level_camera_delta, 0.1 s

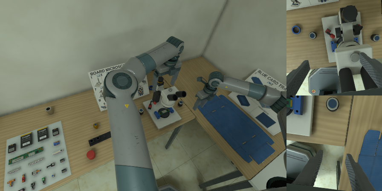R 439 766 555, 0 100 -1, 90 0 45, 53. L 164 589 566, 1 100 1, 89 -1 45, 116. Base. Camera 909, 6 77 64, 100 -8 0

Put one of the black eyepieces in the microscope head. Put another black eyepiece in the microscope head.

R457522556502501500500 L437508498500501500460 B500500500
